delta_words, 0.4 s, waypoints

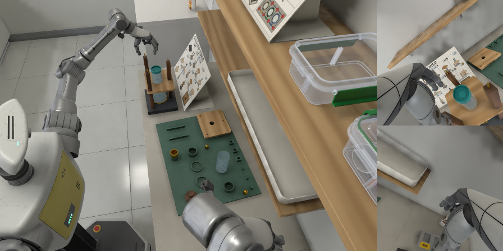R 145 671 173, 0 100 0, 100 0 1, 104, tips 9 -10 133, 25 112 135, 7 113 135, -11 113 131. L -221 846 1178, 4 100 1, -98 4 -21, 65, tips 12 -10 134, 26 -91 136, 7 -91 136, -11 -44 71. Base. Camera 1200, 0 78 62, 100 0 0

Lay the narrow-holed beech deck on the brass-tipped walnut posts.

R right 0 tipaway 0 L right 123 down 48 near 104 ccw 1 tipleft 1 open 20t499509500i500490500m500490500r500500500 B500500500
